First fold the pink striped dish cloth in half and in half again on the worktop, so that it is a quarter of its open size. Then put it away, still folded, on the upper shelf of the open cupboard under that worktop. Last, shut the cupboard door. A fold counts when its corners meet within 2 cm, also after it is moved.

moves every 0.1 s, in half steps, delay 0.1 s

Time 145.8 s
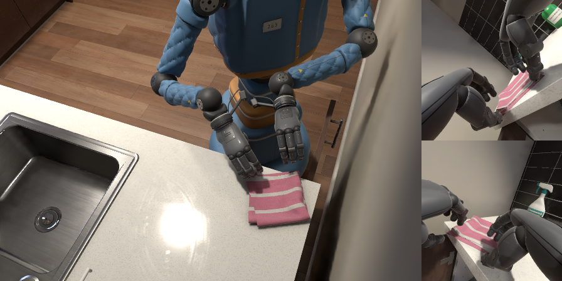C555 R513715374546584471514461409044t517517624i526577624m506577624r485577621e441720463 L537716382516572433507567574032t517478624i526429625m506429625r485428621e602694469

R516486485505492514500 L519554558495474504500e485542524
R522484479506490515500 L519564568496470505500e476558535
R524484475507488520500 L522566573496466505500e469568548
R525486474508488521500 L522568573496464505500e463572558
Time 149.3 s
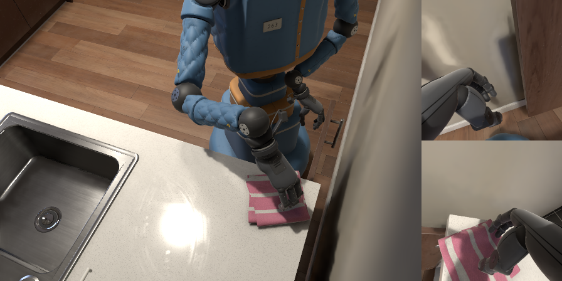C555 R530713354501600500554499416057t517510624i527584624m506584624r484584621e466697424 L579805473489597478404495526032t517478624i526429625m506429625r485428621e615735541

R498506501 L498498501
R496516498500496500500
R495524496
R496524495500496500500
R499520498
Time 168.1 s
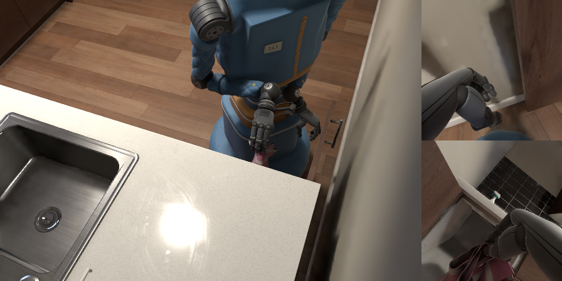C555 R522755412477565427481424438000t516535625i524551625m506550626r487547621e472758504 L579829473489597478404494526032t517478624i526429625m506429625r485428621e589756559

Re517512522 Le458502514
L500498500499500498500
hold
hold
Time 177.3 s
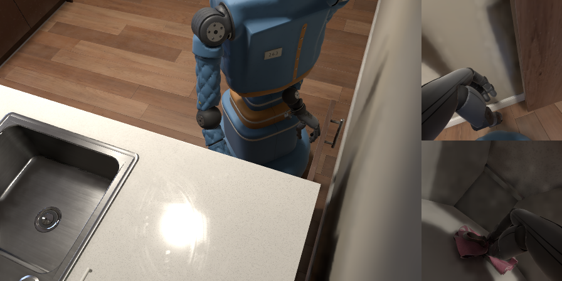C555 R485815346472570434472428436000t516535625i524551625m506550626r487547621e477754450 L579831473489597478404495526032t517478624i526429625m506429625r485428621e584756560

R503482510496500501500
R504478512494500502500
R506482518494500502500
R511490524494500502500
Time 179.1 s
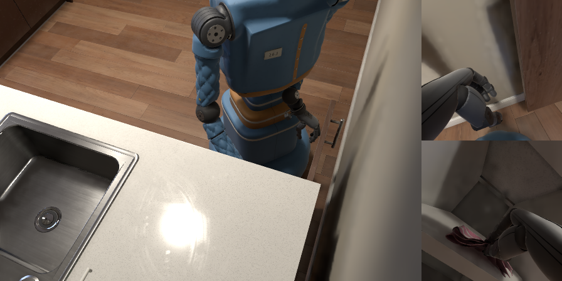C555 R491814360469562428476421443000t516535625i524551625m506550626r487548621e476758460 L579830473489597478404495526032t517478624i526429625m506429625r485428621e584756560

Rt501491499i501515501m500514500r498520500
Rt501487499i502518501m500517500r498520500
Rt500486499i502517499m500512499
Rt500493499i501510498m500509499r499506500
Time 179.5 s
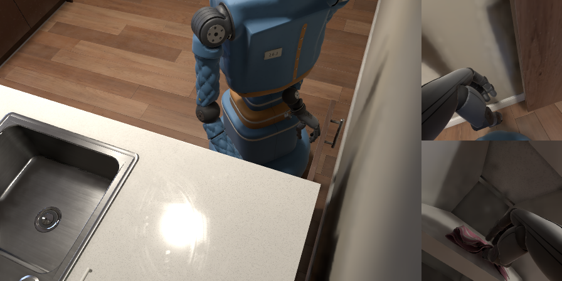C555 R491815360469562428476421443022t517527624i525565626m506565625r486568621e476758460 L579830473489597478404495526032t517478624i526429625m506429625r485428621e584756560

Rt500496500i500504499
Rt500497500
Rt500497501
Rt500496501
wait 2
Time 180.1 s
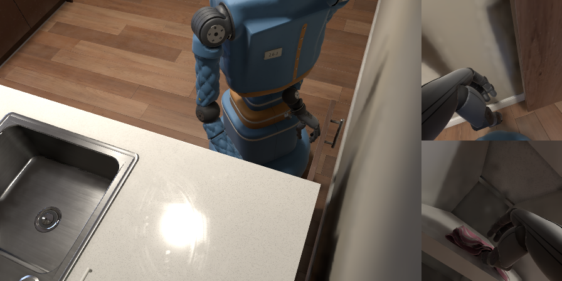C555 R491814360469562428476421443032t517524623i526572625m506571625r485571621e476758461 L579831473489597478404495526032t517478624i526429625m506429625r485428621e584756560

Rt500496500
Rt500495500
hold
R501496502502500499500
R501496504503500498500t499495501
R502494506508500497500
R502492509509500496500t499495501
R504492512509500496500
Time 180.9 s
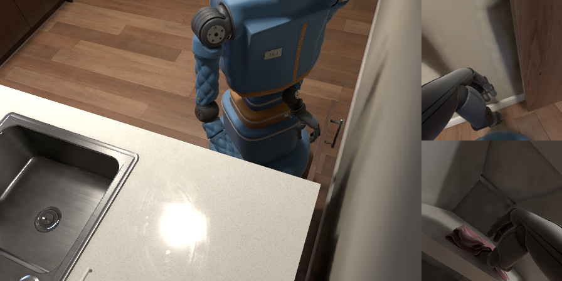C555 R491814360470565430475424441033t517522623i526572625m506571625r485571621e474759462 L579831473489597478404495526032t517478624i526429625m506429625r485428621e584756560

R507492520509500496500t500497500
R511492524509500496500
R513494530508500497500t500501500
R516492535508500497500t500503500
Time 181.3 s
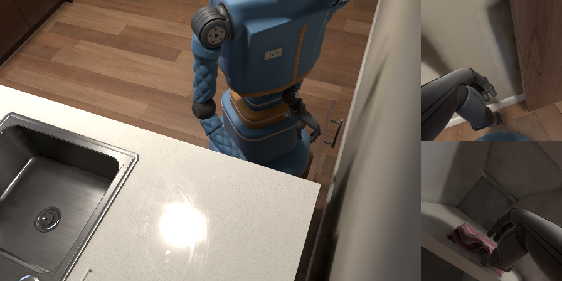C555 R493813365472571435472430435037t516518624i526572625m506571625r485571621e471760468 L579830473489597478404495526032t517478624i526429625m506429625r485428621e584756560

R517490540506500498500
R516488541
R515488536502500499500
R512490526t500501500
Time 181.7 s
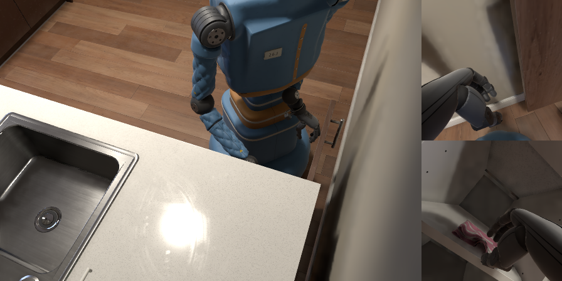C555 R496812372473574438471433432034t516521624i526572625m506571625r485571621e470761474 L579830473489597478404495526032t517478624i526429625m506429625r485428621e584756560

R506494515
R503496508
hold
hold
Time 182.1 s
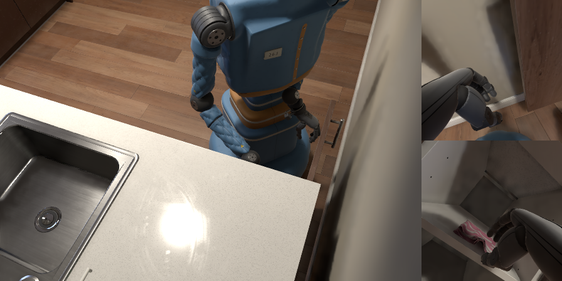C555 R498811376474574439471433432033t516522624i526572625m506571625r485571621e470761477 L579831473489597478404495526032t517478624i526429625m506429625r485428621e584756560

hold
R506484505503498500500
R513470510504496499500
R520448520507492500500
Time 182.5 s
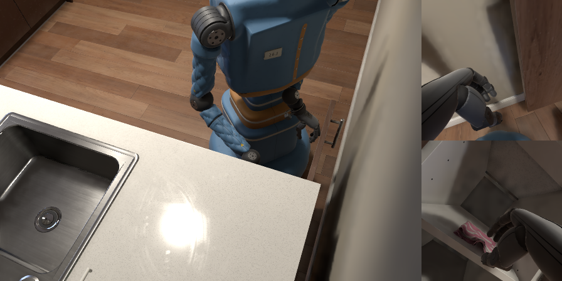C555 R499809377474575439471434430033t517522624i526572625m506571625r485571621e469761477 L579831473489597478404495526032t517478624i526429625m506429625r485428621e584756560

R529428526510488500500
R536416531513486500500
R538412531514484502500e481496514
R540410533516484501500e484496505
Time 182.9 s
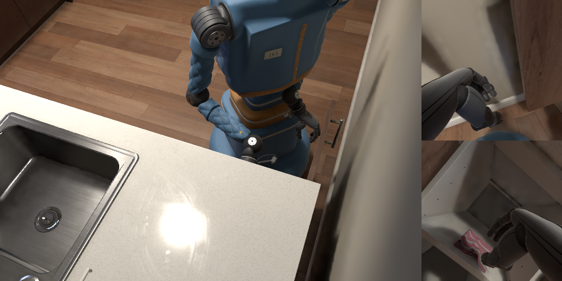C555 R506794382480580444478440423033t516522624i526572625m506571625r485571621e465761483 L579830473489597478404495526032t517478624i526429625m506429625r485428621e584756560

R540408533514484499500e493498498
R540408533513486500500e502500493
R538410531513486500500e512502486
R537414530514486499500e520504480
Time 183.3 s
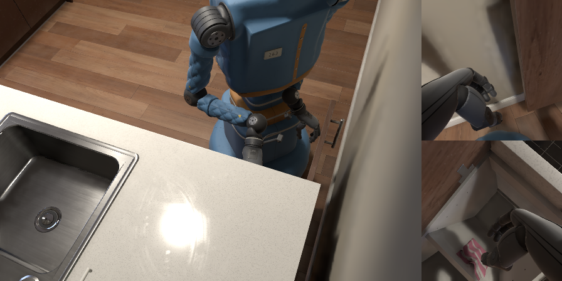C555 R514775390486586451487449415033t516522624i526572625m506571625r485571621e463760483 L579830473489597478404495526032t517478624i526429625m506429625r485428621e584756560

R534422529513486500500e526506475
R527442522508490501500
R515462514506494501500
R508480507
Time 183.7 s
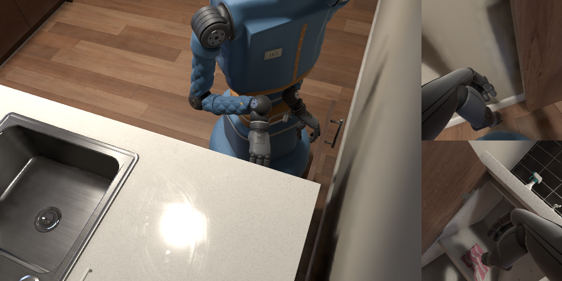C555 R521760395490590458495457410033t516522624i526572625m506571625r485571621e469761479 L579831473489597478404495526032t517478624i526429625m506429625r485428621e584756560

R502492503
R501498502500500500500
R500498500
R497498500
R489506496500504500500
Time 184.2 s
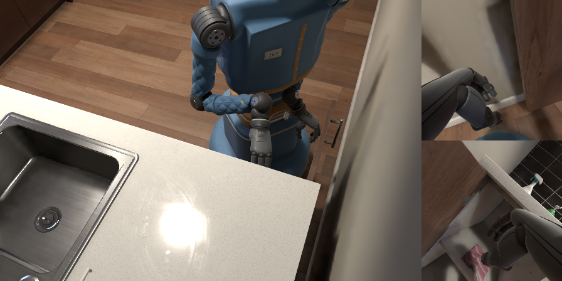C555 R522760395490590458496458410033t516522624i526572625m506571625r485571621e469761478 L579830473489597478404495526032t517478624i526429625m506429625r485428621e584756560

R477516492499508498500
R457532482498514497500
R441546474496520498500
R432554469496524498500e472494513
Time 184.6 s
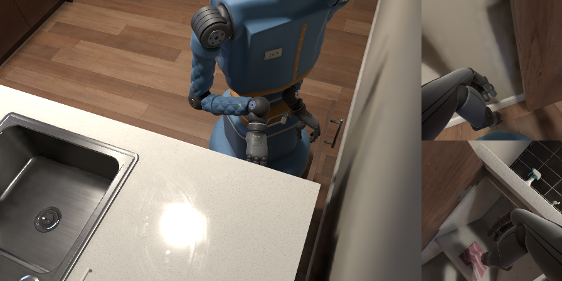C555 R515765392488590458488457411033t516522624i526572625m506571625r485571621e466761481 L579830473489597478404495526032t517478624i526429625m506429625r485428621e584756560

R428558467495526496500e476494511
R425560466495526496500e483496510
R426560468495526496500e489498506
R430556467496524498500
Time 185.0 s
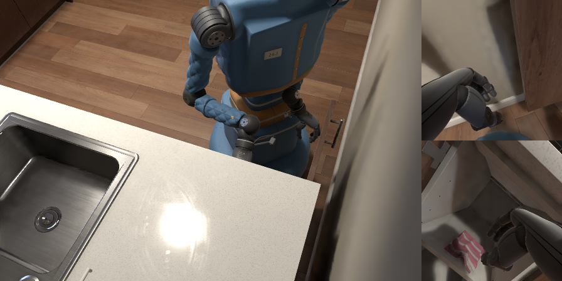C555 R501777386483589458472455415033t516522624i526572625m506571625r485571621e462760483 L579831473489597478404495526032t517478624i526429625m506429625r485428621e584756560

R436556468496520498500
R448552467496514498500
R460548467499508498500
R469546468
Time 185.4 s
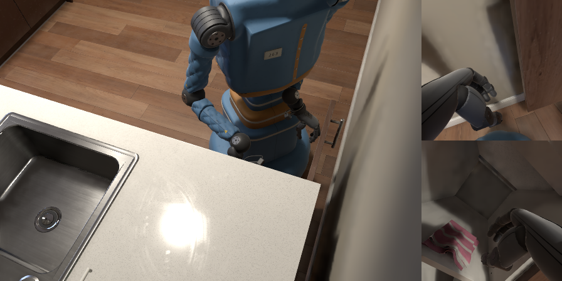C555 R485791377478588459459453422033t516522624i526572625m506571625r485571621e461759481 L579830473489597478404495526032t517478624i526429625m506429625r485428621e584756560

R474546469
R476546468
R476544468e500496470
R478542471e500496470
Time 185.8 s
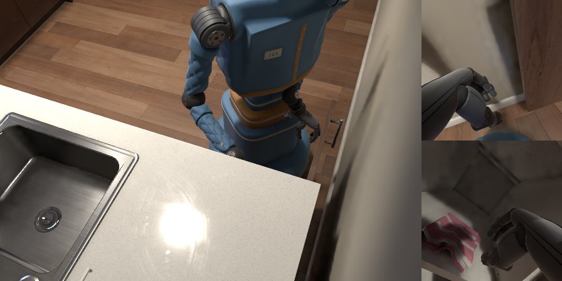C555 R479802370478589459458454422033t516522624i526572625m506571625r485571621e461759476 L579830473489597478404495526032t517478624i526429625m506429625r485428621e584756560

R481536474
R486526481
R489516488
R495506496
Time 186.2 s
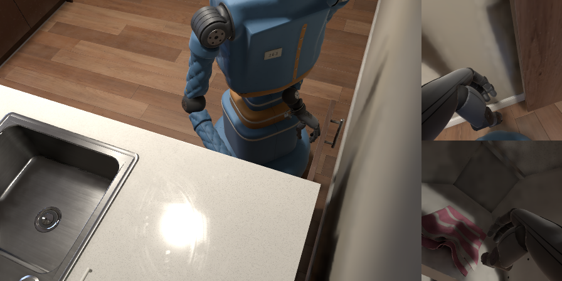C555 R476809365478589459458453422033t516522624i526572625m506571625r485571621e462759472 L579831473489597478404495526032t517478624i526429625m506429625r485428621e584756560

hold
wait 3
R501496502
R503496500
hold
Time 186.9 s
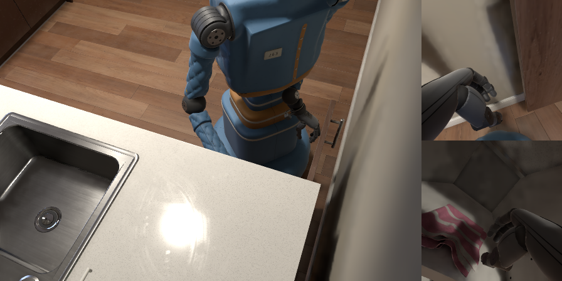C555 R475811364478589459458453422033t516522624i526572625m506571625r485571621e462759471 L579830473489597478404495526032t517478624i526429625m506429625r485428621e584756560

hold
hold
R498504501
R500510500
R499514498
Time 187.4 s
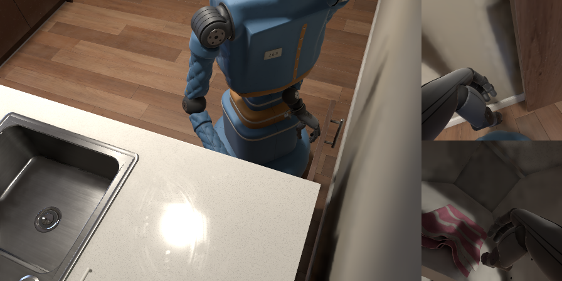C555 R475812364478589459458453422033t516522624i526572625m506571625r485571621e463759471 L579830473489597478404495526032t517478624i526429625m506429625r485428621e584756560

R499516498
R498514501
R500510500
R500506500
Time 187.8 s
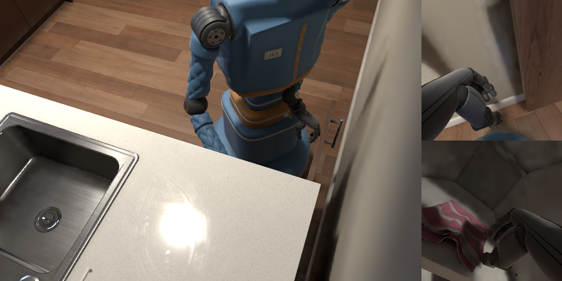C555 R475815363478588459458453422033t517522624i526572625m506571625r485571621e464759470 L579830473489597478404495526032t517478624i526429625m506429625r485428621e584756560

R500506503
R500506503t501497500
Rt501496500
R501504504t501494501
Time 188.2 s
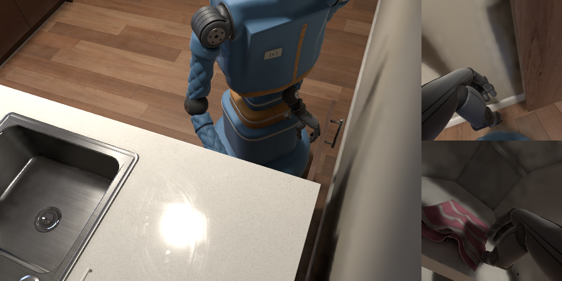C555 R475816363478588459458453422029t517526623i526572625m506571625r485571621e464759470 L579830473489597478404495526032t517478624i526429625m506429625r485428621e584756560

R502502506
R504502509t500493501
R506502511t500492501
R503504510t500491501
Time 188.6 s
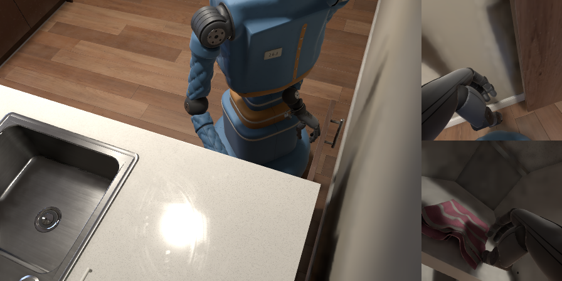C555 R475816364478588459458453422029t517526623i526572625m506571625r485571621e464759470 L579831473489597478404495526032t517478624i526429625m506429625r485428621e584756560

R502504509t500490502
hold
R502504506t499489502
Rt499489501
hold
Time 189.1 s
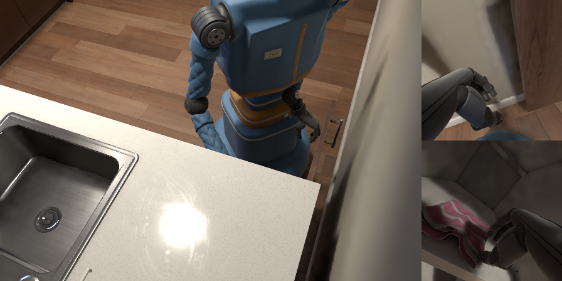C555 R476815364478588459458453422031t517524623i526572625m506571625r485571621e465759471 L579831473489597478404495526032t517478624i526429625m506429625r485428621e584756560

Rt499488501
R500504507
R500500507t499488501
R499498506t499488501
R500494503
R501486504
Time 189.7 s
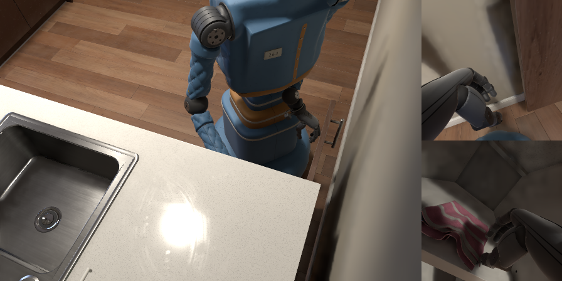C555 R476815365478588459458453422035t517520624i526572625m506571625r485571621e464759471 L579831473489597478404495526032t517478624i526429625m506429625r485428621e584756560

R502478506t499494500
R501472504t500502500
R500474503t500508499
R501484502t501509499
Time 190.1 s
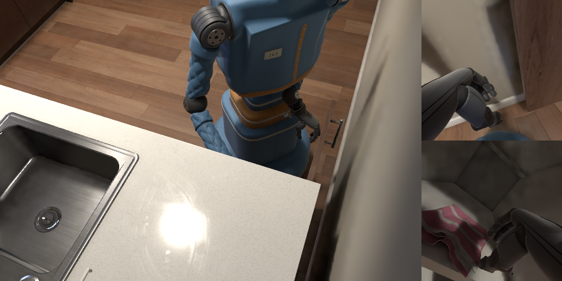C555 R476811365478589459458454422042t516513624i526572625m506571625r485571621e463759473 L579830473489597478404495526032t517478624i526429625m506429625r485428621e584756560

hold
R501496502
hold
Rt500497500i500503500m500503500r500504500
R500498500503502500500t500492500i501508500m500509500r499509500
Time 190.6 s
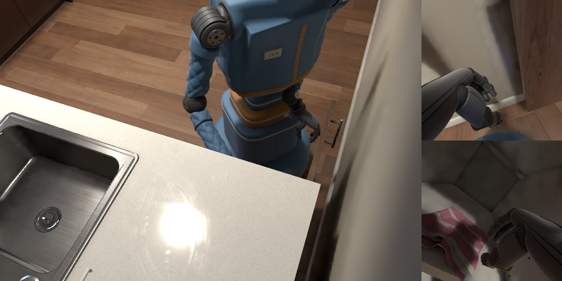C555 R476809365478589459458453422034t517522623i526572625m506571625r485571621e463759473 L579830473489597478404495526032t517478624i526429625m506429625r485428621e584756560

R499498498510506500500t500486500i501513500m500514500r499512500
R495498494517510500500t500484500i502516500m500516500r499516499
R496500491523514498500
R496502491528516497500e521494454
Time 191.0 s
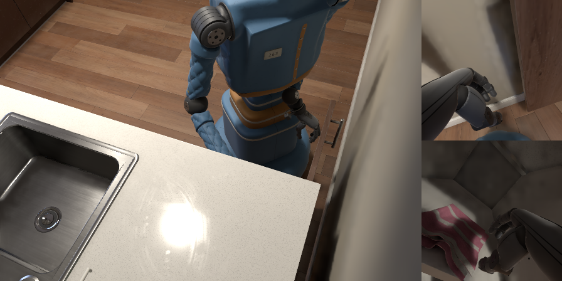C555 R476810365477591466455459421060t517509624i527585625m506585625r484584621e465759470 L579830473489597478404495526032t517478624i526429625m506429625r485428621e584756560

R496500491530516497500
R493500490532516499500
R496502491532516499500
R496502491528516497500
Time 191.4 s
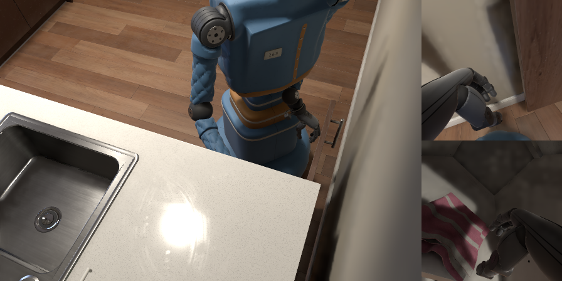C555 R474811363476597490444478420072t517503623i528591625m506591625r483591621e470757460 L579830473489597478404495526032t517478624i526429625m506429625r485428621e584756560

R494502492523512498500
R496504495516508498500
R499504498509504498500
R501502502503502500500
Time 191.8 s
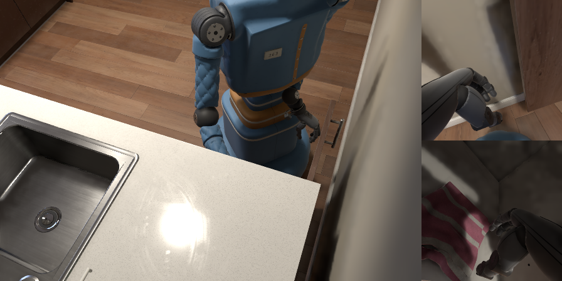C555 R473813362478597511436494423072t517503623i528591625m506591625r483591621e475754450 L579830473489597478404495526032t517478624i526429625m506429625r485428621e584756560

R501500502
hold
hold
hold
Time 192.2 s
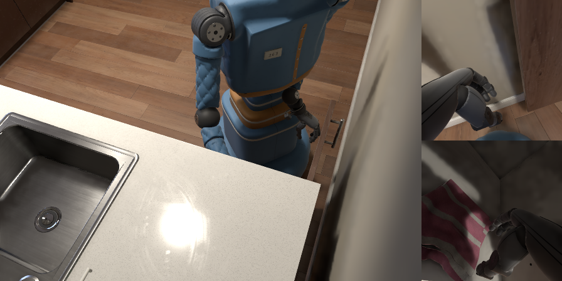C555 R474814362478597511436494423072t517503623i528591625m506591625r483591621e476754450 L579830473489597478404495526032t517478624i526429625m506429625r485428621e584756561

R498504501
R498512501
R500514503
R501512502
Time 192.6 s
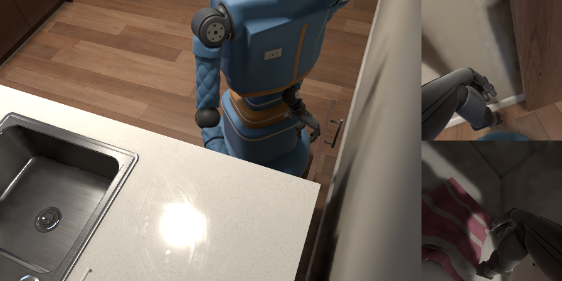C555 R473816362478597511436494423072t517503623i528591625m506591625r483591621e476754450 L579831473489597478404495526032t517478624i526429625m506429625r485428621e584756560

R501510502
R500506503
R500504503
hold
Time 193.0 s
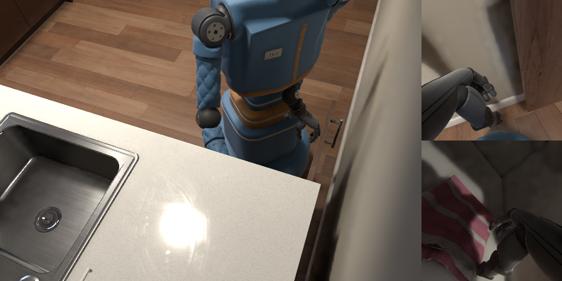C555 R473817362478597511436494423072t516502623i528591625m506591625r483591621e477754449 L579830473489597478404495526032t517478624i526429625m506429625r485428621e584756560

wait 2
Rt502500501
Rt502497501i500503500m500504500r500503500
R497504502t502496501i500504500r500504500
R498504501t503495500
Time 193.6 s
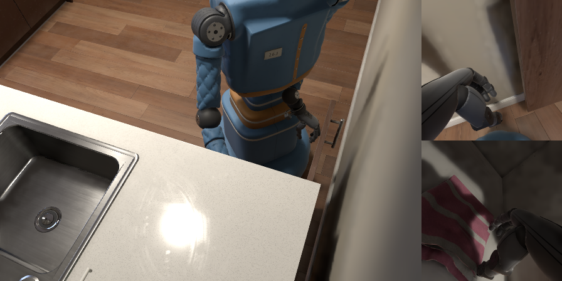C555 R473817362478597511436494423073t516502624i528592625m506592625r483592621e477754449 L579831473489597478404495526032t517478624i526429625m506429625r485428621e584756560

R498504501
R498504501t502497500r500499500
Rt501503500i500498500m500498500r500495500
Rt501508501i500496500m500497500
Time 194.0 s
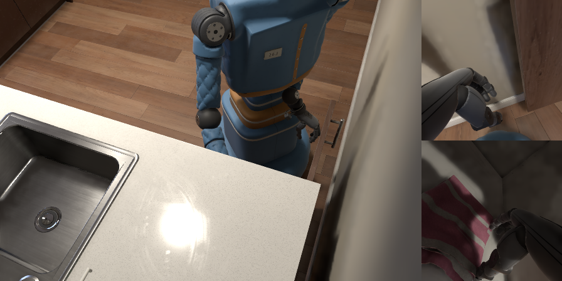C555 R473818361478597511436495423081t515498624i528594625m506595625r483594621e477753448 L579830473489597478404495526032t517478624i526429625m506429625r485428621e584756560

Rt502510501i500495501m500497500
Rt502510501i500496500m500497500r500498500
Rt502507501i500498500r500498500
Rt502503500m500499500r500498500
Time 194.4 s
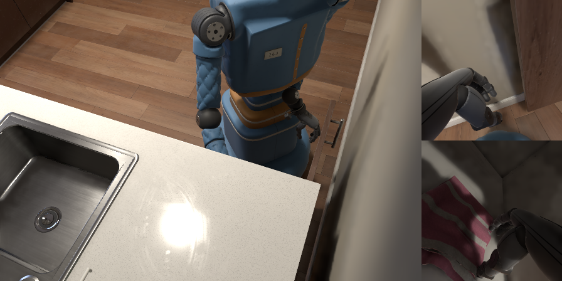C555 R473818361478597511436495423072t515502624i527590625m506591625r484589621e477753448 L579830473489597478404495526032t517478624i526429625m506429625r485428621e584756560

Rt502501500i500501500r500498500
hold
Rt502501500r500498500
R500502507t502500500i500501500
R503502510
R504502512
R504502512
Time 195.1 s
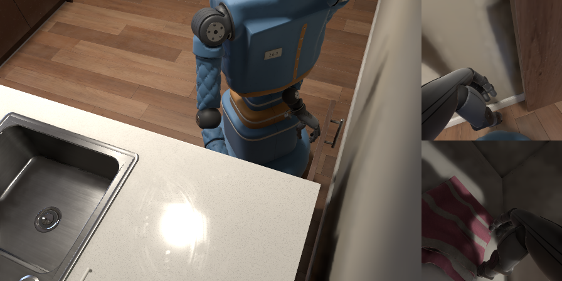C555 R473818361478597511436494423072t515502624i528591625m506590625r484586621e477754449 L579831473489597478404495526032t517478624i526429625m506429625r485428621e584756560

R506502511
R506502511
hold
Rt501498500
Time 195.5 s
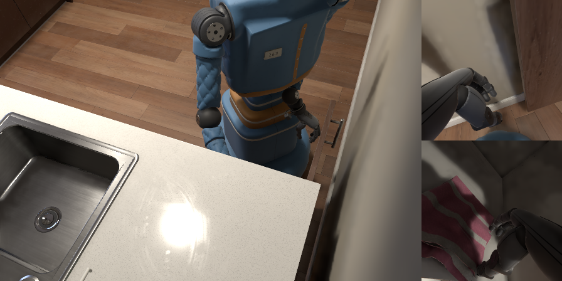C555 R474817362478597511436494423072t515502624i528591625m506590625r484586621e477754450 L579830473489597478404495526032t517478624i526429625m506429625r485428621e584756560

hold
hold
Ri500498501
hold
hold
Ri500501500
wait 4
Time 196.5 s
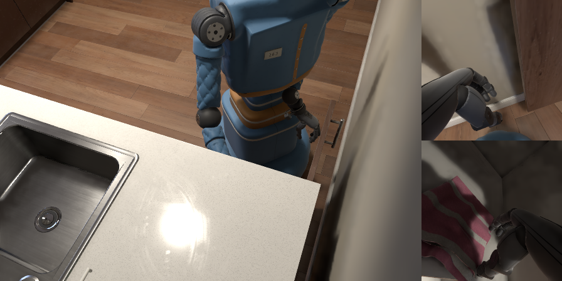C555 R474817363478597511436494423073t515502624i528591626m506590625r484586621e477754450 L579830473489597478404495526032t517478624i526429625m506429625r485428621e584756560

hold
R498502501
R496500498
R495500496
R494498495
R492498493
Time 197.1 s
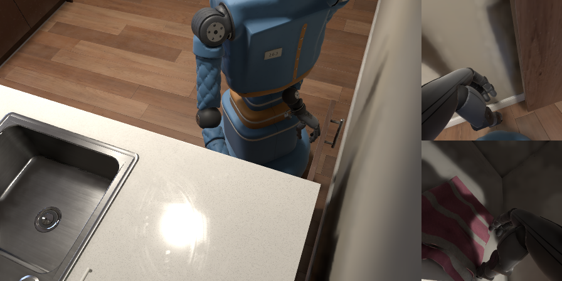C555 R474818362478597511436494423075t515499624i528591626m506590625r484586621e477754449 L579830473489597478404495526032t517478624i526429625m506429625r485428621e584756560

R492498493
hold
hold
hold
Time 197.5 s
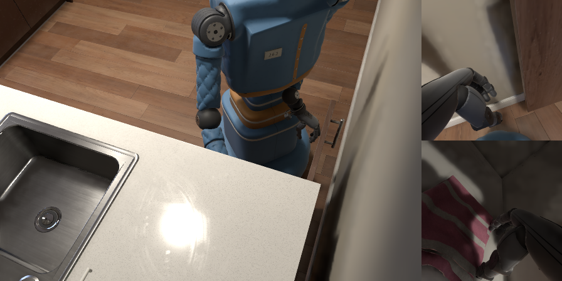C555 R472818360478597511436494423076t516499624i528593626m506590625r484586621e477753448 L579830473489597478404495526032t517478624i526429625m506429625r485428621e584756560

Ri500501500
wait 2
Ri500501500
hold
Ri500501500
Ri500501500
hold
Ri500501500
Ri500501500
hold
Ri500501500
Rt501501501
Ri501505499
hold
Rt501501501i501505499
Ri500504499
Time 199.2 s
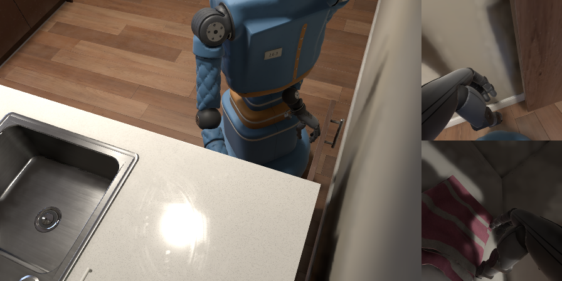C555 R472817360478597511436494423078t516500625i528598625m506590625r484586621e477753448 L579830473489597478404495526032t517478624i526429625m506429625r485428621e584756560

R500500503t501499500
Rt500494499i500502500
Ri500501500
Rt500495499i500502500
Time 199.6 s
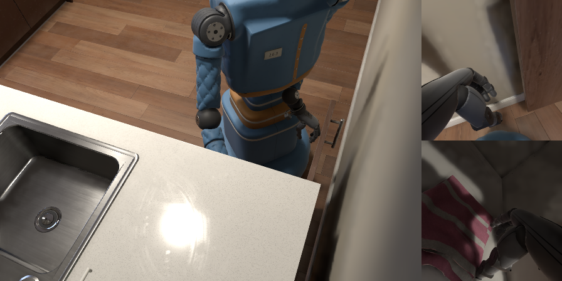C555 R472817360478597511436494423083t516497624i529602625m506590625r484586621e477753448 L579830473489597478404495526032t517478624i526429625m506429625r485428621e584756560

Ri500504499
Ri500504499
Ri500504499
Ri500503499
Ri500503499
R501496502
R501492502
